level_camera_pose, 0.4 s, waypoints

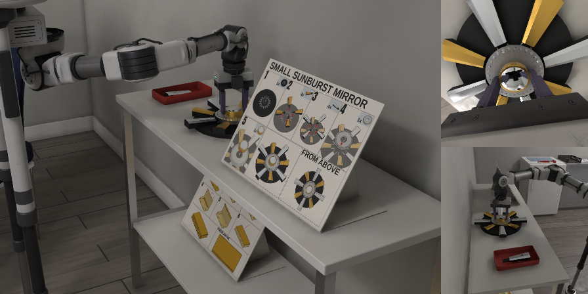R 39 650 1807, 0 100 0, 96 0 27, 57. Base. Camera 698, 0 39 92, 100 0 0
R510663702500600500596500527057 B500500500

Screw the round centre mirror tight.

R510663702500600500600500505047 B500499500
